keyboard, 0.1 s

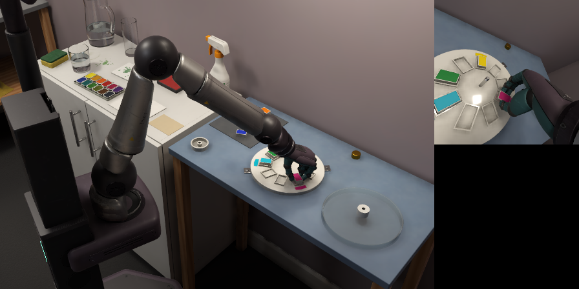R 230 974 1078, 0 100 0, 96 0 30, 17, tips 14 30 124, 23 62 125, 7 62 125, -11 43 56, -22 42 51. Base. Camera 1006, 0 62 78, 100 0 0

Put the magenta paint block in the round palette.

> x1 thumb 0 -5 1 index 0 3 1 middle 0 3 1
